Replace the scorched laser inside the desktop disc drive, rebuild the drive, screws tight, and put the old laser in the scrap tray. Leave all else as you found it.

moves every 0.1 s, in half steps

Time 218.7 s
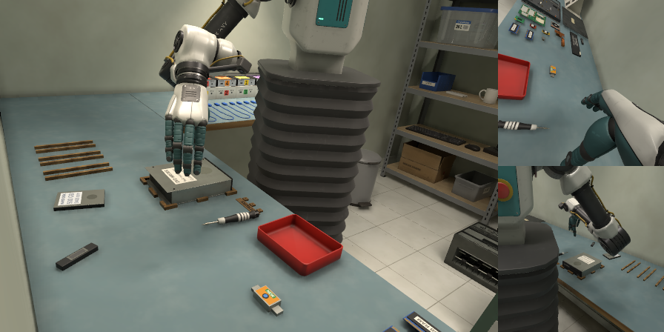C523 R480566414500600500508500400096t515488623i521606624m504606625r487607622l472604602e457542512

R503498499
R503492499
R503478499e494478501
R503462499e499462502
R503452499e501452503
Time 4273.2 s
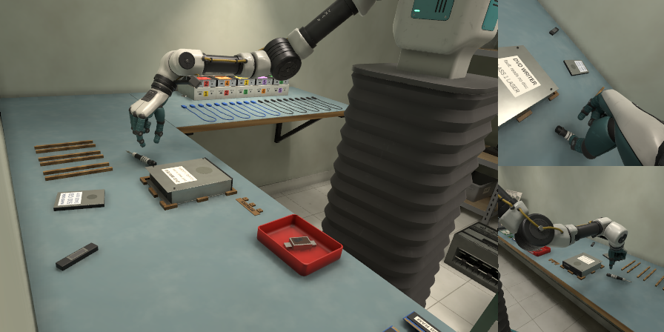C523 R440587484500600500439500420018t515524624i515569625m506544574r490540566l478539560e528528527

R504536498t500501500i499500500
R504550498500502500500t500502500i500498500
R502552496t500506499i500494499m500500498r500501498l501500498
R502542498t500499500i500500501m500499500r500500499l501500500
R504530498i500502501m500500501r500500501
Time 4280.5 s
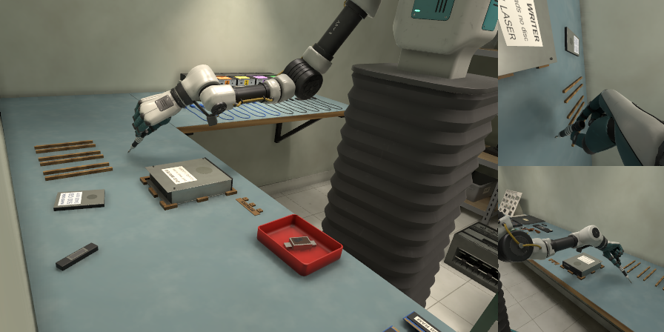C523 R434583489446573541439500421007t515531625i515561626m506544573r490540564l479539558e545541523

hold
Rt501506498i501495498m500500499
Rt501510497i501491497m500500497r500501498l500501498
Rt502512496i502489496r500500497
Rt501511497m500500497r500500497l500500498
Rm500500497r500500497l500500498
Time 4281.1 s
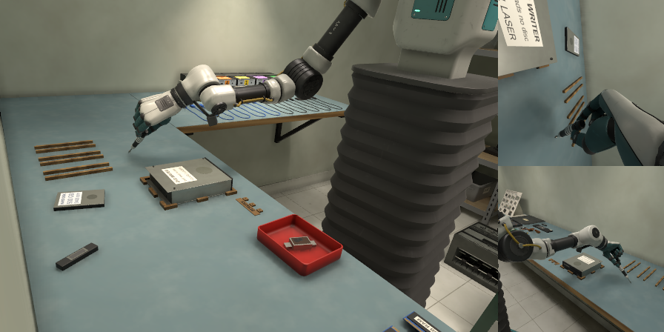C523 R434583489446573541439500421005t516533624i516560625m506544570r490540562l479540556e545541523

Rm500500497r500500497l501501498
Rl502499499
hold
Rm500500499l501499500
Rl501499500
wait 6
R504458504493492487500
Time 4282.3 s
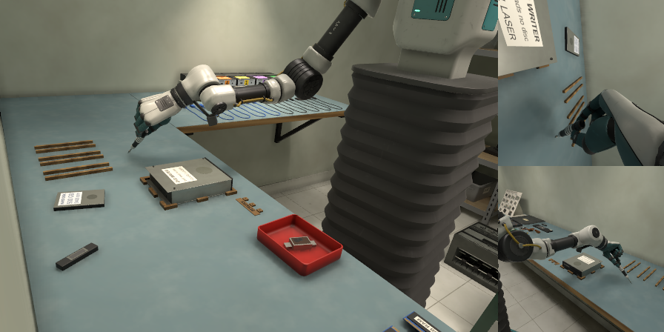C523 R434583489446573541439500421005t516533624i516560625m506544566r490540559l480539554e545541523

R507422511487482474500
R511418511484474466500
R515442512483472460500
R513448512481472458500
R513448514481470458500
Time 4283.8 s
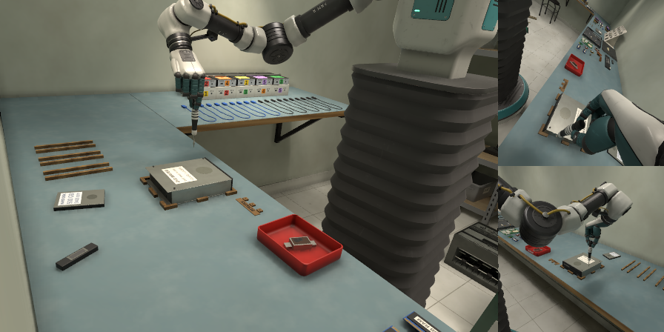C523 R472559482504600499552497414005t516533624i516560625m506544566r490540559l480539554e524520539

R544514483500472498500
hold
hold
hold
R500508498
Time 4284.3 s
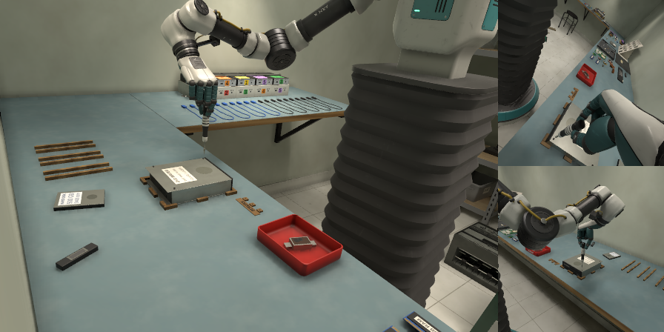C523 R477561481505600500562497421005t516533624i516560625m506544566r490540559l480539554e525523536

R498518496502498498500
R498516496
R500506496
hold
R504500500
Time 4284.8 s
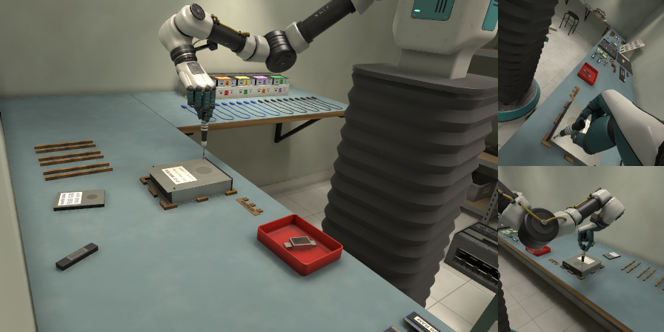C523 R477564480506600501562497422005t516533624i516560625m506544566r490540559l480539554e525524533

hold
hold
R502496500
R502492500
R502492500
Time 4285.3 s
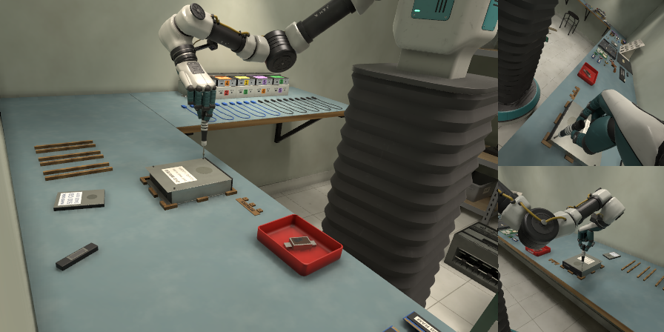C523 R477564480506600501562497422005t516532624i516560625m506544566r490540559l480539554e525524533

R500494498
R502498498
R502502498
R502502500
hold
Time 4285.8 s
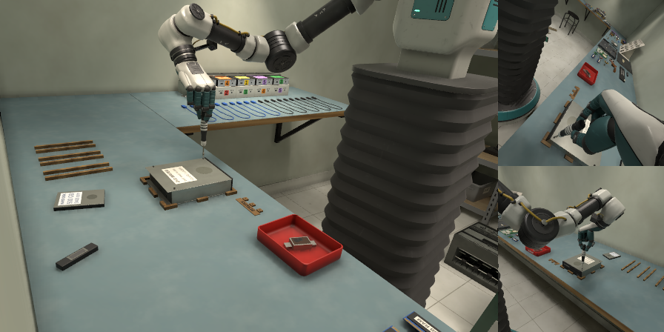C523 R476564480506600501562497422005t516532624i516560625m506544566r490540559l480539554e525524532

hold
R502500500500544502500
R502500502502586502500
R503498506500600500500
R505500507498596500500
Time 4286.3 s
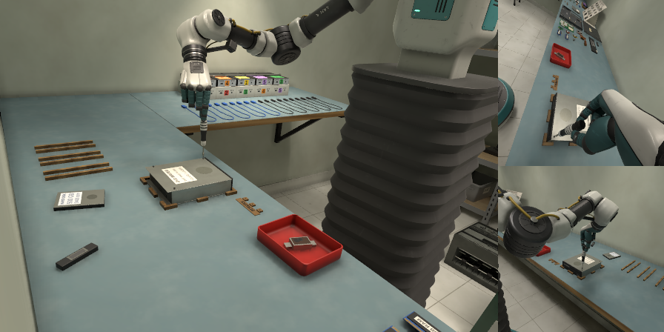C523 R476564481505600499511498401005t515532624i516560625m506544566r490540559l480539554e530520550

R504500502498590500500
R504500498500586500500
R504500496500582502500
R504500498500580502500
R504500498498584502500
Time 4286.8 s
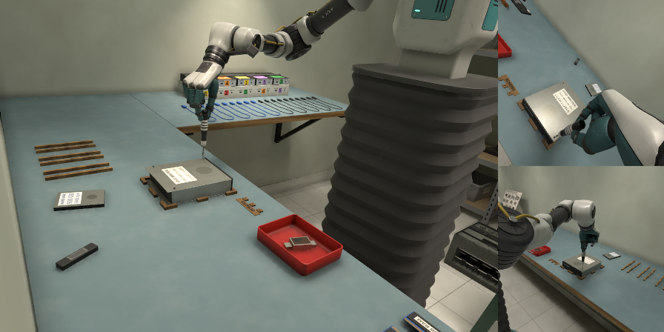C523 R476564481502600495440498420005t515532624i516560625m506544566r490540559l480539554e540518564

R504500498500590500500
R504500500500598500500
R504500498500604502500
R504498498502608502500
R504500496502612500500
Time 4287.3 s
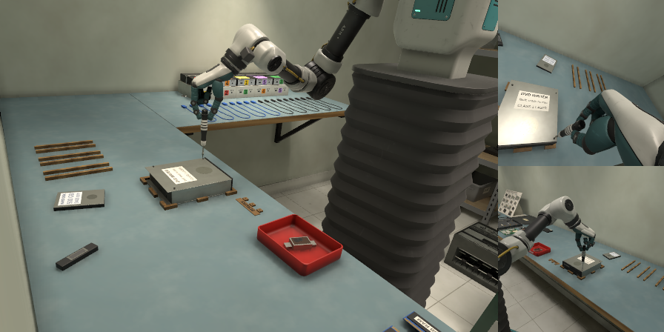C523 R477564482497600494400497498005t515532624i516560625m506544566r490540559l480539554e559543539

R504500496502614498500
R507500495502616498500
R505494494502588500500
R504490496502544502500
R502490502502482502500
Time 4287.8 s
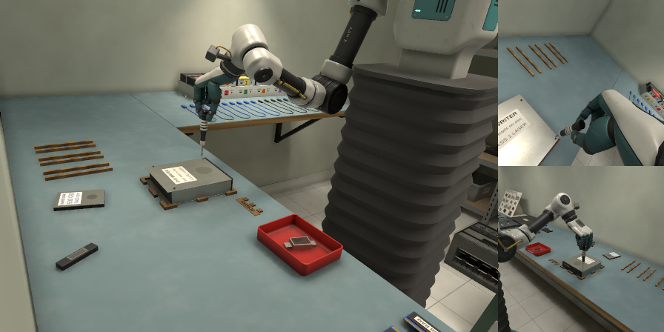C523 R477564481495600498422497562005t515532624i516560625m506544566r490540559l480539554e561548508

R500490504502426500500
R500488504500396500500
R500490500500388500500
R498494498500388500500
R499494494498392500500
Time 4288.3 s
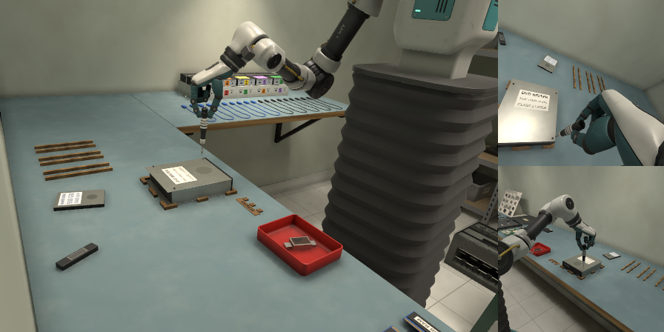C523 R476563482498600496403497475005t515532624i516560625m506544566r490540559l480538554e557543539

R501494494498396500500
R501494492498404498500
R501494492498410498500
R499494494498412500500
R498496496498418500500
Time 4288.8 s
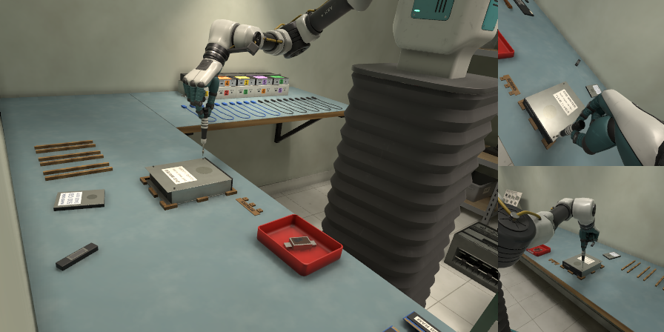C523 R476563481503600497454498411005t515532624i516560625m506544566r490540559l480538554e539516565

R496494496498422498500
R499494494498420498500
R501494492498416500500
R503494492498412500500
R503494494500404500500
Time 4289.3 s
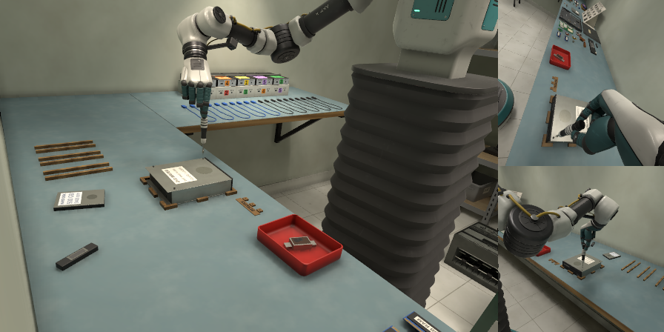C523 R476562480505600499528497404005t515532624i516560625m506544566r490540559l480538554e530519551

R503494494500404500500
R503496494500436500500
R502496496502474500500
R504496502502496500500
hold
